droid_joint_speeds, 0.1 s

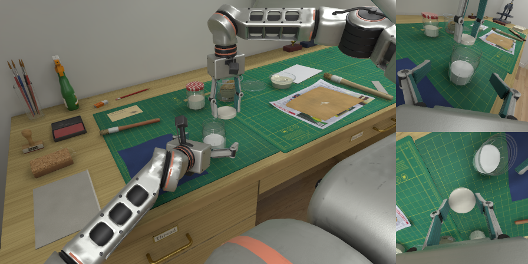R joints 113 5 -103 52 -106 111 -163, 685 -73 91, 0 0 -100, 13 99 0, 68. L joints 59 45 -63 121 -144 39 12, 605 36 52, 55 -76 -34, -81 -59 0, 144. Torso joints 228. Camera 39 363 509, 75 -38 -54, -49 -87 -6

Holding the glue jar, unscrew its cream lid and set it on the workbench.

[-0.23, 0.01, -0.02, 0.05, -0.04, -0.25, 0.15, 0.60, -0.01, 0.56, 0.17, 0.41, 0.41, -0.09, -0.05, 0.00, 0.000]
